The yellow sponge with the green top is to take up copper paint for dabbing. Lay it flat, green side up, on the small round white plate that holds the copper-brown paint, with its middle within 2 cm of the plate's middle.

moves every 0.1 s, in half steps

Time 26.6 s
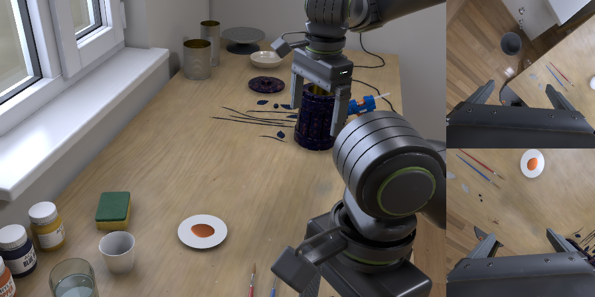C533 R538608443500600500452500588110e574571504 L526608325500600500452500588110e595578333

R502498499 L504498498
R489498500499502503500
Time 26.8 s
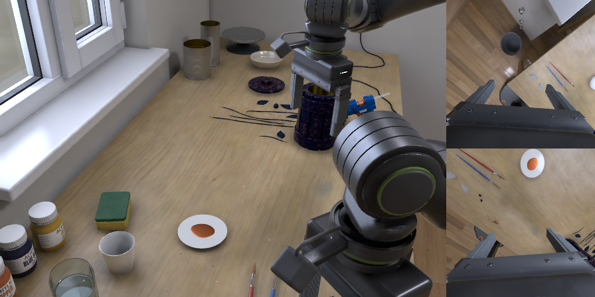C533 R538608443500600500452500588110e574571504 L526607325500600500452500588110e595578333

R468498501499504507500
R442498503498508512500
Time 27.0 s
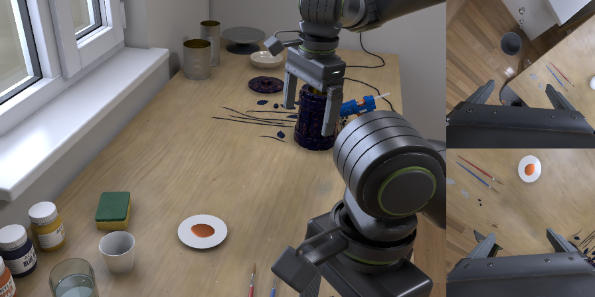C533 R533608443497600499454499589110e573571504 L526607325500600500452500588110e595578333

R423500503496510515500
R408500505495512518500
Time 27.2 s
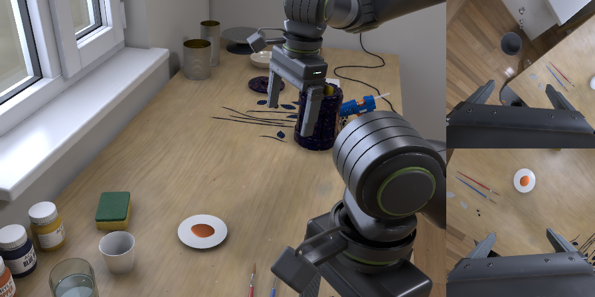C533 R523608443491600498458499591110e571571502 L526607325500600500452500588110e595578333

R402498505495512519500
R398498505495512519500
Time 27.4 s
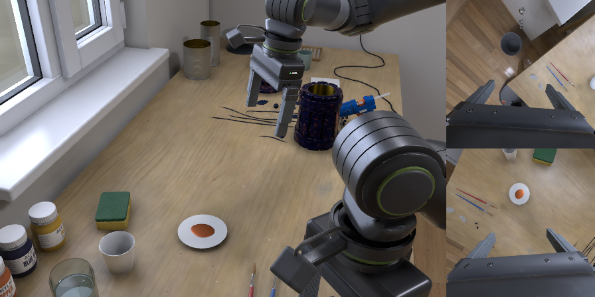C533 R512608444484599496462498593110e568572500 L526607325500600500452500588110e595578333

R398498505495514519500
R398498505494514522500
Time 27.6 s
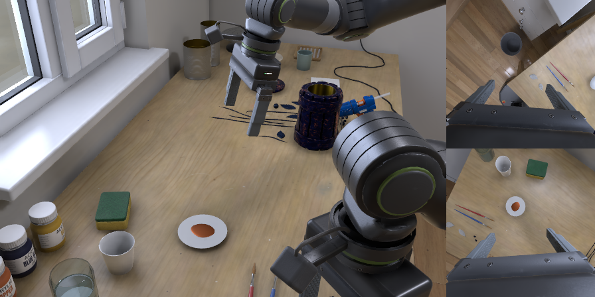C533 R500608445477597495468497595110e565573497 L526607325500600500452500588110e595578333

R396498506494514522500
R396498506496514521500
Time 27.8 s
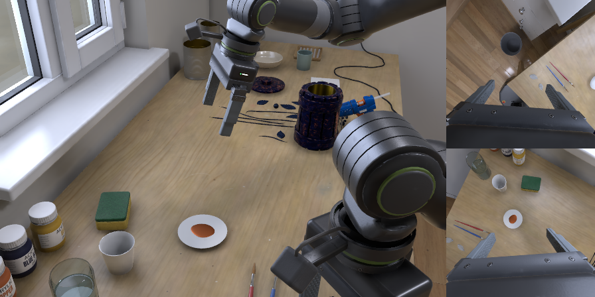C533 R488608445470595494473497596110e562575493 L526607325500600500452500588110e595578333

R398498505496512521500
R399498504494512520500
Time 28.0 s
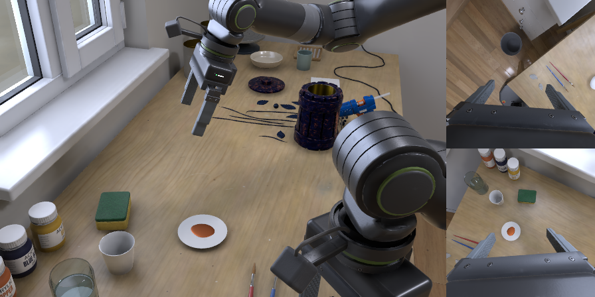C533 R477608446463593494478497597110e558576488 L526608325500600500452500588110e595578333

R398496505494514520500
R400496506496514521500
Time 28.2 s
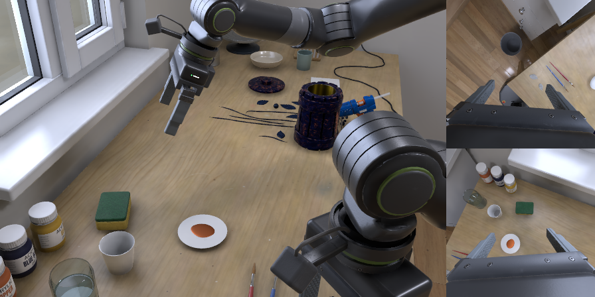C533 R465608446456590494483498599110e554576483 L526607325500600500452500588110e595578333

R404498505496512521500
R415498504497512519500
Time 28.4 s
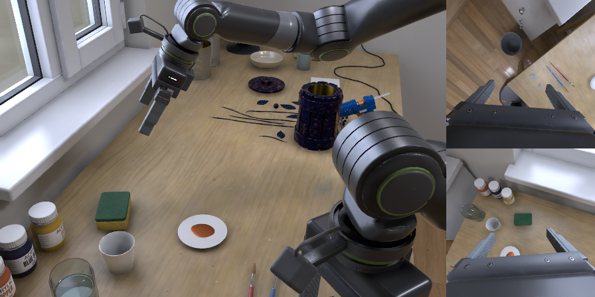C533 R454609447450586495487499599110e550577478 L526608325500600500452500588110e595578333

R428498505497510514500
R445496504497508512500 L504498500
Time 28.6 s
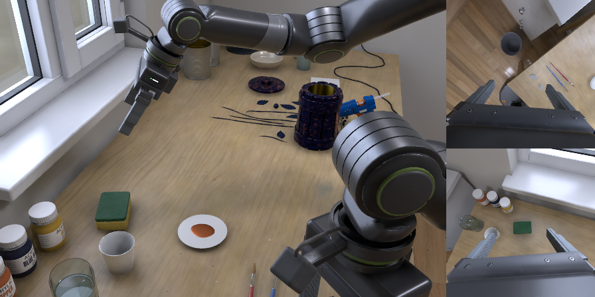C533 R447609448446584495491500600110e547576473 L526608325500600500452500588110e595578333

R462496503498506512500
R478496501
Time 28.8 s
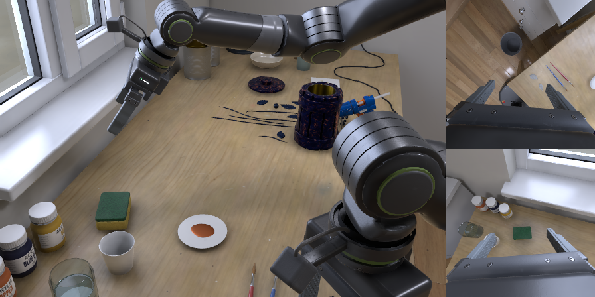C533 R443609448444583496493500600110e545575470 L526608325500600500452500588110e595578333

R493496499
hold
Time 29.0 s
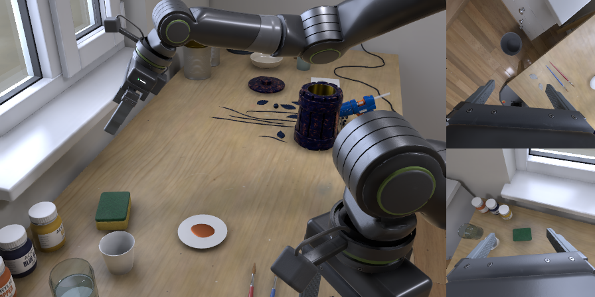C533 R442609448443582496493500600110e544575469 L526607325500600500452500588110e595578333

hold
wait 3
R506494499
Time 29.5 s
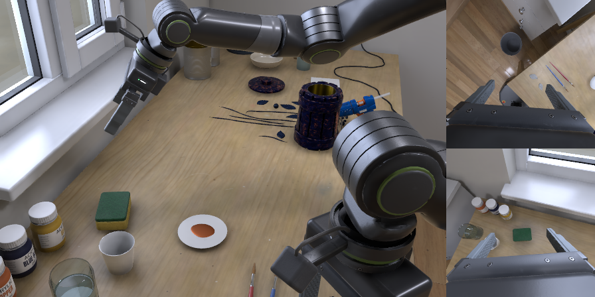C533 R442609448443582496493500600110e544575469 L526607325500600500452500588110e595578333

R508494499
hold
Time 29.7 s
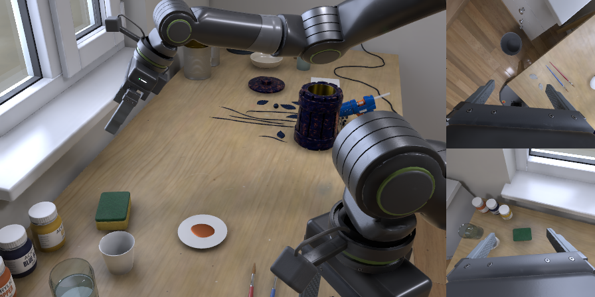C533 R443608448443582496493500600110e544575470 L526608325500600500452500588110e595578333

hold
hold
R504500498 L504502498
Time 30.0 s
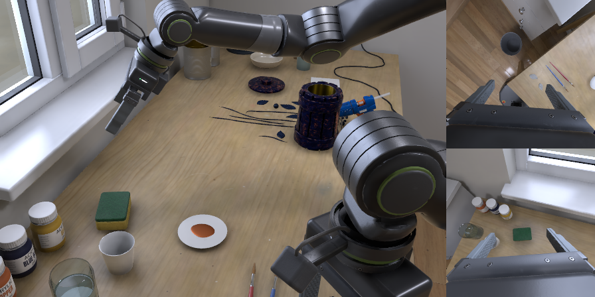C533 R443608448443582496493500600110e544575470 L526607325500600500452500588110e595578333

R504508498e494508492 L504508498e497504497
R504518500e495522493 L504520500e497518497
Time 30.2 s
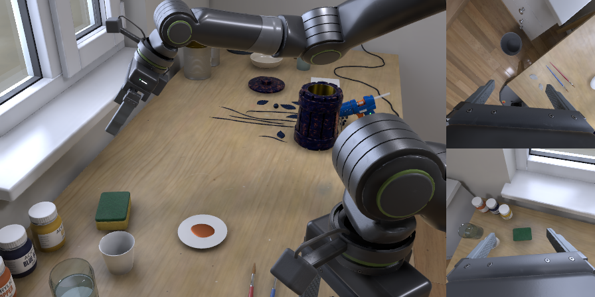C533 R443609448443582496493500600110e544576470 L526609325500600500452500588110e595579333

R503530501e495534493 L503532501e495530498
R502540499e494540492 L502542499e497536497
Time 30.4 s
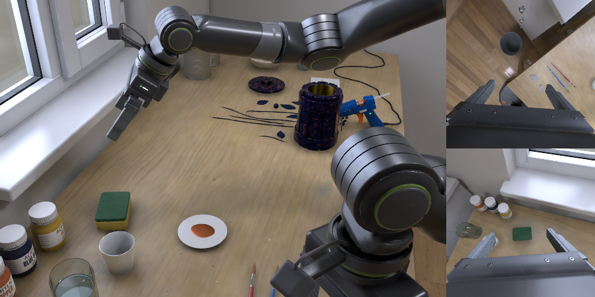C533 R443613448443582496493500600110e544580470 L526612325500600500452500588110e595583333

R502548499e498544490 L504550498e498538496
R504546498e498544490 L504548498e499538498
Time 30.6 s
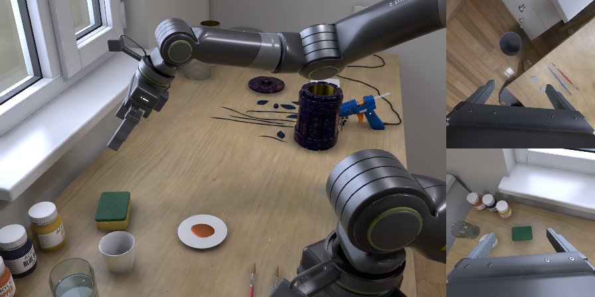C533 R442619448443582496493500600110e544584469 L526618325500600500452500588110e595588333

R504540498e497542493 L504540500e497536497
R504540500e497542493 L504540500e497536497
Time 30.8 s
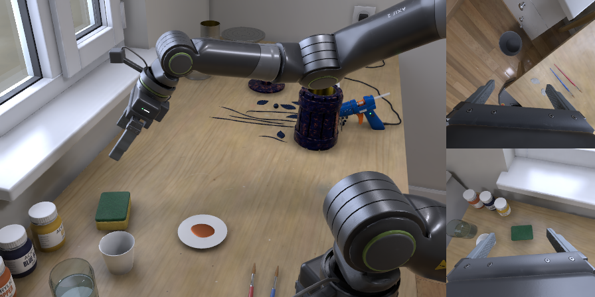C533 R443624448443582496493500600110e545589469 L526623325500600500452500588110e595593333

R504540500e497540493 L504542500e497536497
R504536498e495538493 L504538498e497534497
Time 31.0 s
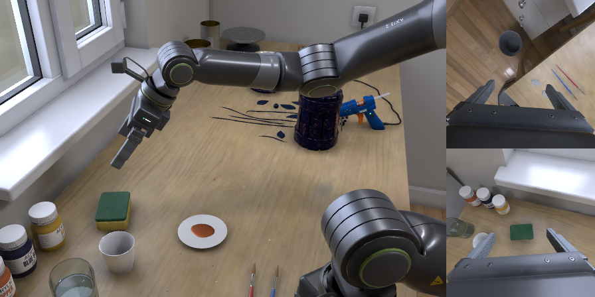C533 R443629448443582496493500600110e545594469 L526628325500600500452500588110e595597333

R504534498e495538493 L504536498e496534495
R504534498e495538493 L504536498e497534497
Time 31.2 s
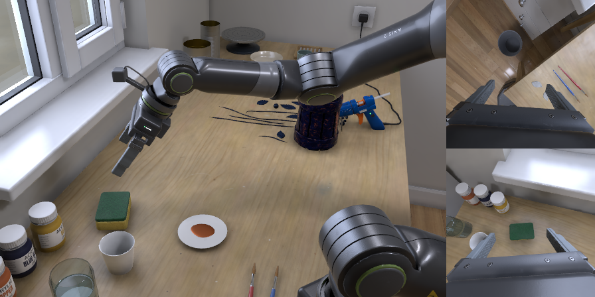C533 R443632448443582496493500600110e545598469 L526631325500600500452500588110e595602333

R503536501e495538493 L503538501e497534497
R503534501e495538493 L503536501e497534497
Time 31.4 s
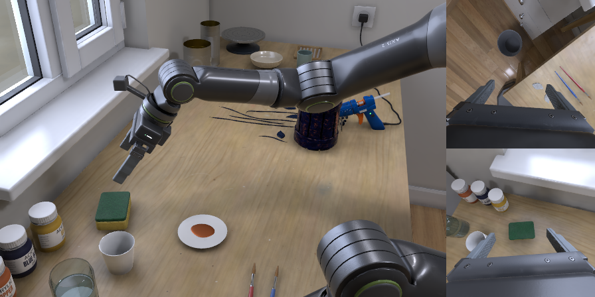C533 R443637448443582496493500600110e545603469 L526637325500600500452500588110e595606333

R504536498e495540493 L504536498e497534497
R504538498e497540493 L504538498e497536497
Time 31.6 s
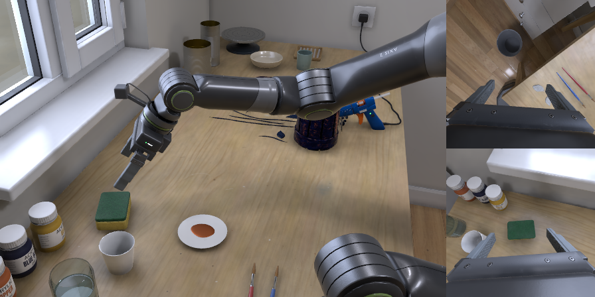C533 R443642448443582496493500600110e545607469 L526641325500600500452500588110e595611333

R504538498e497540493 L504540498e497536497
R502534499e495538493 L503536501e497534497
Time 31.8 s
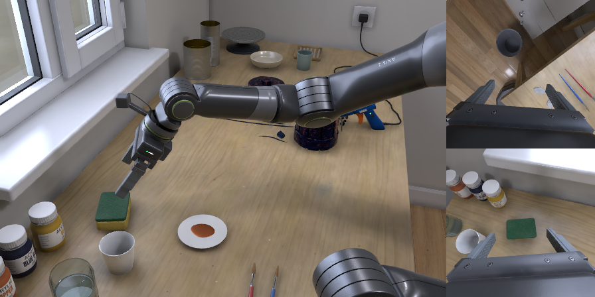C533 R443646448443582496493500600110e545612469 L526646325500600500452500588110e595615333

R502526499e494536496 L503528501e494532496
R504516500e494526496 L504518498e494522496
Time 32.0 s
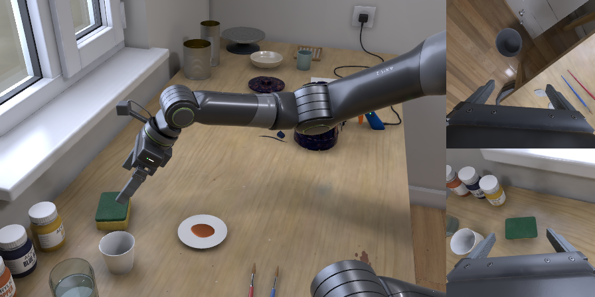C533 R443649448443582496493500600110e544616469 L526648325500600500452500588110e595619333

L504506498
hold
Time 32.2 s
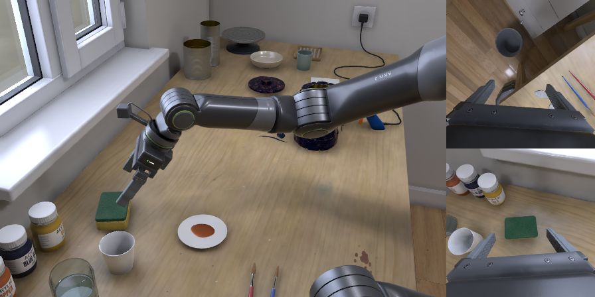C533 R443651448443582496493500600110e544617470 L526650325500600500452500588110e595621333

hold
hold
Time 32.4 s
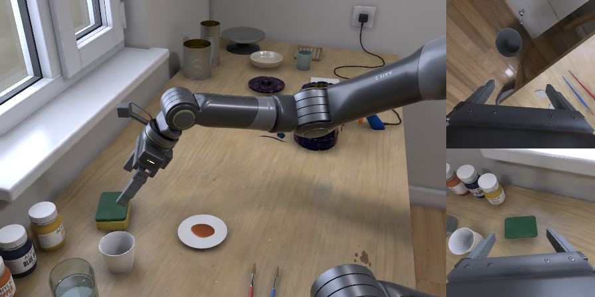C533 R443650448443582496493500600110e544617470 L526650325500600500452500588110e595621333

R502500499
R499504498
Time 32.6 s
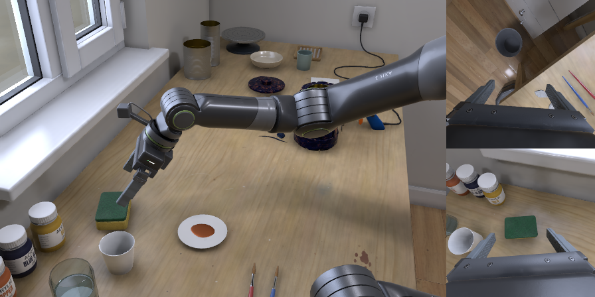C533 R443651448443582496493500600110e544617470 L526650325500600500452500588110e595621333

R492520497
R486536497498500501500
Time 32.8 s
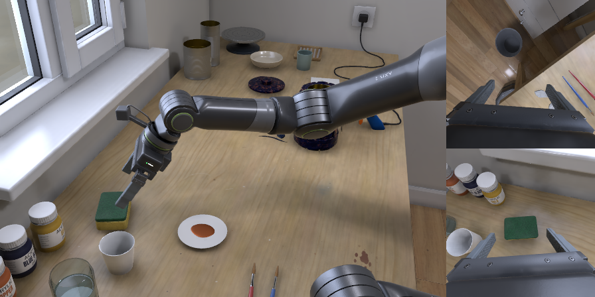C533 R442653448443582496493500600110e544618468 L526650325500600500452500588110e595621333

R481546497
R479546496
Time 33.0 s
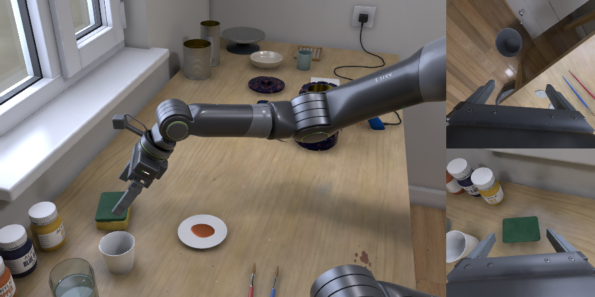C533 R439658447443582495493501600110e543618465 L526650325500600500452500588110e595621333

R481542497
R486532497
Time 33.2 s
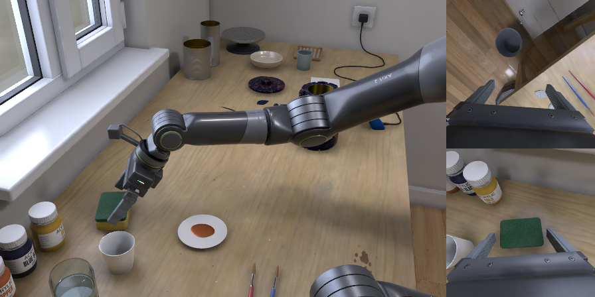C533 R437662447443582495493501600110e541618461 L526650325500600500452500588110e595621333

R488524498
R493516499
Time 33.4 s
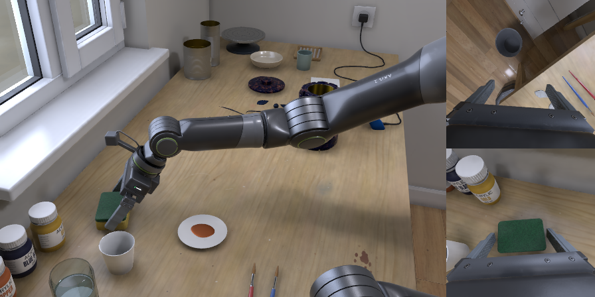C533 R435667447443582495493501600110e539617458 L526650325500600500452500588110e595621333

R499506498
hold
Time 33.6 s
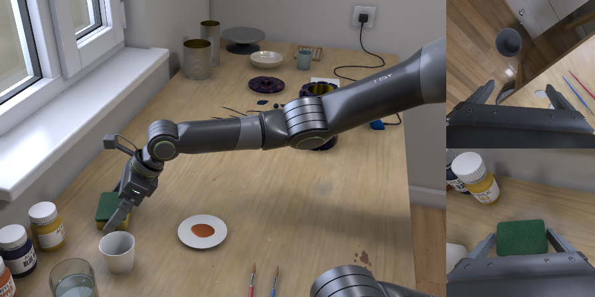C533 R434668447443582495493501600110e539616457 L526650325500600500452500588110e595621333

hold
R504498500500502500480
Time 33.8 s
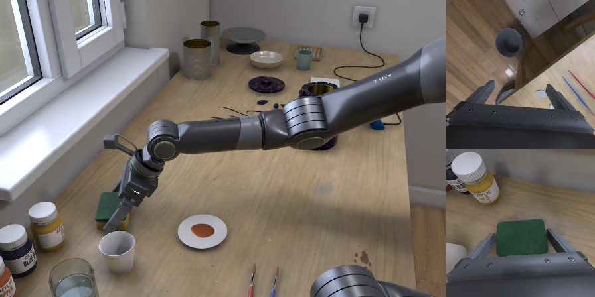C533 R434668447443582496493500600110e539617457 L526650325500600500452500588110e595621333

hold
hold
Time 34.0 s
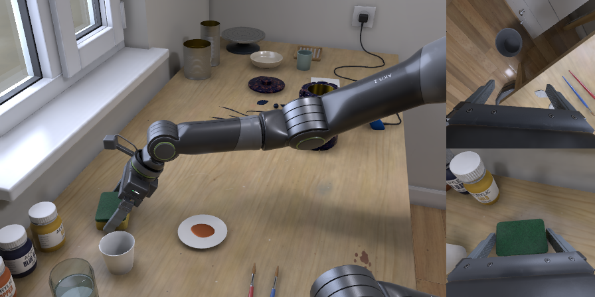C533 R434668447443582496494501600100e539616457 L526650325500600500452500588110e595621333

hold
hold
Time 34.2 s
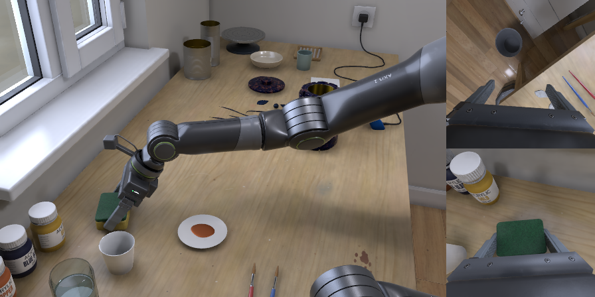C533 R434668447443582496494501600091e539616457 L526650325500600500452500588110e595621333

R504496500501500502497
hold
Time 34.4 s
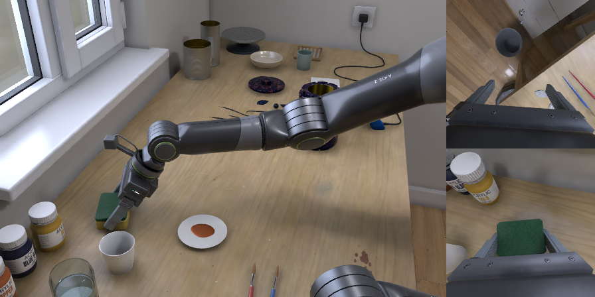C533 R434668447442582496494500600088e539617457 L526650325500600500452500588110e595621333

R504496500500500500500
R504494500
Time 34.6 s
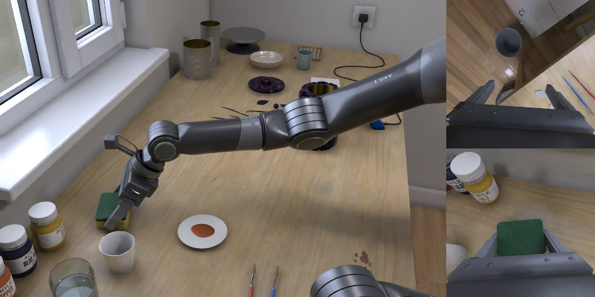C533 R434668447443582496494500600088e539617457 L526650325500600500452500588110e595621333

R504484500
R506472499
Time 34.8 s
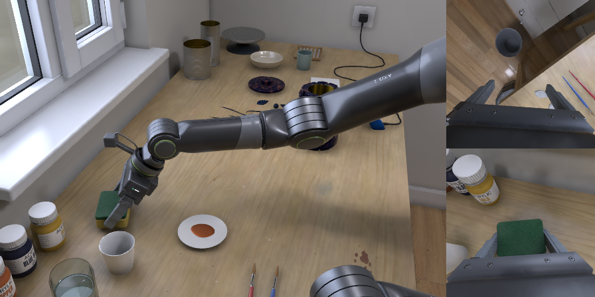C533 R434666447443582496494500600088e539617458 L526650325500600500452500588110e595621333

R508460499
R511454500
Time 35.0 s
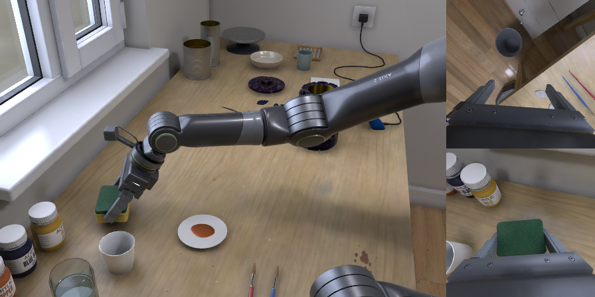C533 R435662447443582496494500600088e540616460 L526650325500600500452500588110e595621333

R511454500
R513460499
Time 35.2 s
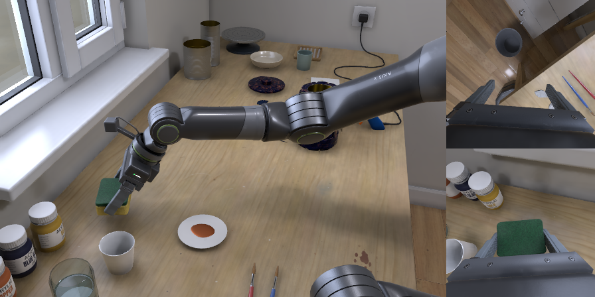C533 R436658447442582496494500600088e540616462 L526650325500600500452500588110e595621333

R511476500
hold
